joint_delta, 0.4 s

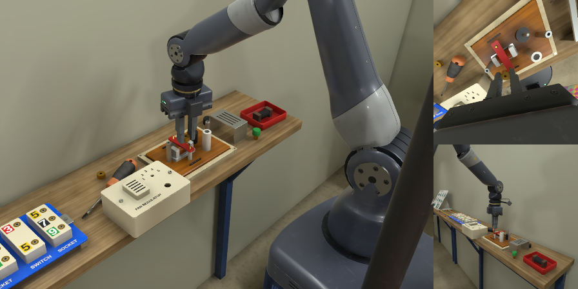R joints -13 38 88 1 53 -160, 503 104 90, 1 1 -100, -13 -99 -1, 18. Torso joints 524. Base. Camera -242 671 720, 61 -55 -57, -64 -76 4

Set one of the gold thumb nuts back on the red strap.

R512508510497483503482 B500500500
